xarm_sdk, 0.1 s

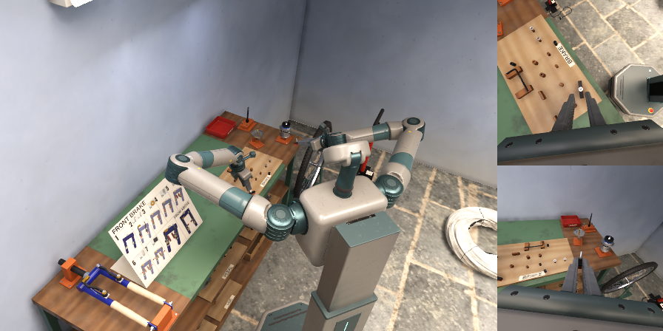R 663 -203 211, 79 24 -56, 29 -96 0, 11. L 575 132 85, 9 -34 -94, -97 -24 -1, 26. Base. Camera -812 804 1568, 68 -33 -66, -39 -92 6
right.set_servo_cartesian([662.9, -203.4, 211.1, -179.9, -55.9, 16.9])
right.set_gripper_position(72)
left.set_servo_cartesian([575.1, 131.7, 85.5, -179.3, -20.6, -76.4])
left.set_gripper_position(173)
base.move(0.0, 0.0, 0.0)

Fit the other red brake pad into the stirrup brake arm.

right.set_servo_cartesian([662.6, -203.3, 211.1, -179.9, -56.0, 16.9])
right.set_gripper_position(2)
left.set_servo_cartesian([573.5, 131.6, 63.6, -179.8, -20.2, -77.0])
